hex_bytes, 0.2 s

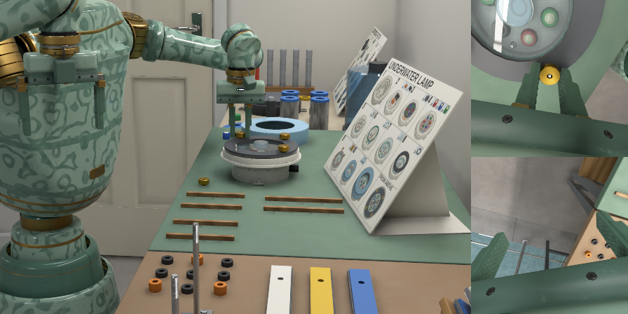R -288 282 1159, -1 100 0, 91 1 41, 110. L 13 412 1628, 0 100 0, -100 0 -1, 24. Base. Camera 1319, 0 28 96, 100 0 0

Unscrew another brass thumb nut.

8008008008008008000008008008008007FF670E33800800800
